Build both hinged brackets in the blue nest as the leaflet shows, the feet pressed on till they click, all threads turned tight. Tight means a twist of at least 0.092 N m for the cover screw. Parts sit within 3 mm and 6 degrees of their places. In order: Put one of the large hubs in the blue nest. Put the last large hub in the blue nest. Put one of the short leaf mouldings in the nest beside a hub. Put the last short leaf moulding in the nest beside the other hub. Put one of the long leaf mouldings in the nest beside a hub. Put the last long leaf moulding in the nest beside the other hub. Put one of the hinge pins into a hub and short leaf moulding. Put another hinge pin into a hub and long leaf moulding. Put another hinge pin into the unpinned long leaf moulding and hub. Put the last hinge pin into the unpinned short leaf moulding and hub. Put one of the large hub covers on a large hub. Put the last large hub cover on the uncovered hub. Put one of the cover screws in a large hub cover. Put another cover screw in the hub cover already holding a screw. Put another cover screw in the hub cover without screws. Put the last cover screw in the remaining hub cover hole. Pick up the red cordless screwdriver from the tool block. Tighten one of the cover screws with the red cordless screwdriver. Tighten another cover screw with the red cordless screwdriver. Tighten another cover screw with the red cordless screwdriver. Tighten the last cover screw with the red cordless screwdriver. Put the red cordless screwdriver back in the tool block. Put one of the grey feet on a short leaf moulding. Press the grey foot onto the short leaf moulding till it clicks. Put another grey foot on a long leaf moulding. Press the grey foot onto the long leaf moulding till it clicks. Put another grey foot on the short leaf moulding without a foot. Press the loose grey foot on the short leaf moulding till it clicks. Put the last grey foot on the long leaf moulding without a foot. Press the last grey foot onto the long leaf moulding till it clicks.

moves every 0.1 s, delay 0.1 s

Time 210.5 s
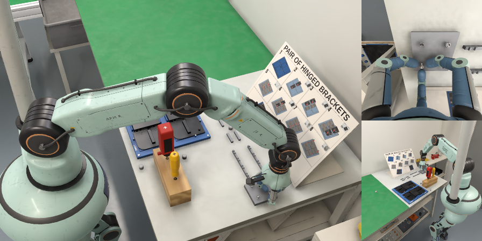C549 R571784416500600500518500598018t500483632i515509632m485509632e502667416

hold
Rt500505500i496498500m504498500
Rt500505500
Ri496498500m504498500
Rt500504500i496497500m504498500
Rt500504500i496498500m504498500
Rt500504500i496498500m504498500
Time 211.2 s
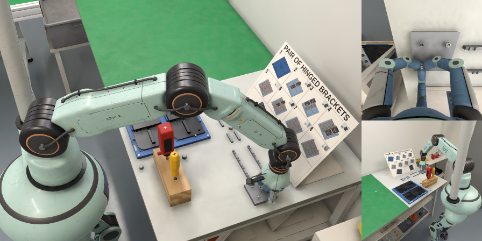C549 R571784416500600500518500598006t500489632i510506633m490506632e502667416

Rt500500499i499499499m501499499
Ri498499498m502499498
hold
Rt500501499
Rm501499499
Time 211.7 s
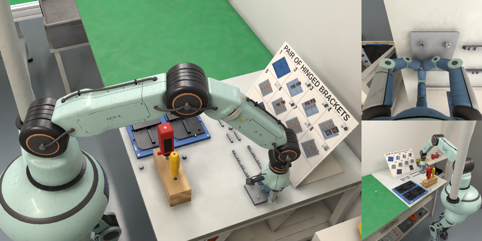C549 R571784416500600500518500598006t500489632i509505632m491505632e502668416

hold
hold
R500496500
R500491500
R500487500
R500486500
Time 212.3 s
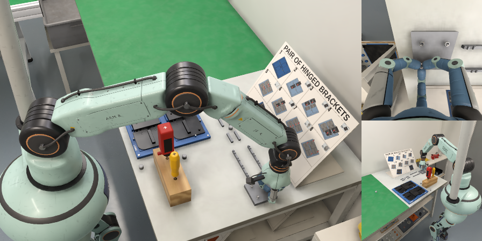C549 R571781416500600500518500598006t500489632i509505632m490505632e502665416

R499479501
R497472504
R489472516
R479479529500498500500
R471488540500491500500
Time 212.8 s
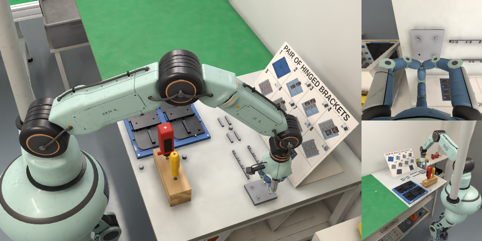C549 R568769420500600500518500598006t500489632i509505632m490505632e496653419

R466495546500484501500
R464499550500483501500
R462500552500485500500
R461500554500486500500
R461500554501486501500
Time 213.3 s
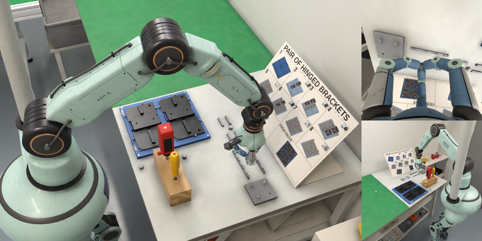C549 R549767446501600499491501600006t500489632i509505632m490505632e487642434

R461500553501487501500
R461500553500487501500
R461500554500486501500
R461500554501486500500i499498499
R462500552501485500500
